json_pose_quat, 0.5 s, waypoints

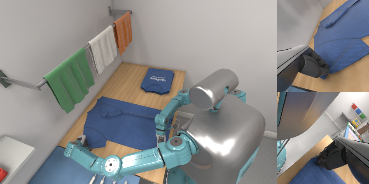R 230 207 797, -1 2 -100, -68 73 3, 0, tips 16 39 125, 23 51 126, 5 48 125. L 580 581 797, 4 -2 -100, -92 39 -5, 0, tips 15 -38 125, 22 -50 126, 5 -50 125. Base. Camera -36 522 1730, 60 -40 -69, -60 -80 -6
{"right": {"position": [0.230, 0.207, 0.797], "rotation": [0.003, 0.366, -0.930, -0.013], "gripper": 0.000, "thumb": [0.016, 0.039, 0.125], "index": [0.023, 0.051, 0.126], "middle": [0.005, 0.048, 0.125]}, "left": {"position": [0.580, 0.581, 0.797], "rotation": [0.012, -0.553, 0.833, -0.020], "gripper": 0.000, "thumb": [0.015, -0.038, 0.125], "index": [0.022, -0.050, 0.126], "middle": [0.005, -0.050, 0.125]}, "base": [0.000, 0.000, 0.000]}

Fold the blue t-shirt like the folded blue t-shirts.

{"right": {"position": [0.231, 0.207, 0.799], "rotation": [0.005, 0.368, -0.930, -0.015], "thumb": [0.021, 0.078, 0.104], "index": [0.017, 0.022, 0.111], "middle": [0.005, 0.036, 0.118]}, "left": {"position": [0.581, 0.581, 0.803], "rotation": [0.011, -0.553, 0.833, -0.020], "thumb": [0.020, -0.079, 0.103], "index": [0.017, -0.023, 0.111], "middle": [0.005, -0.037, 0.118]}}
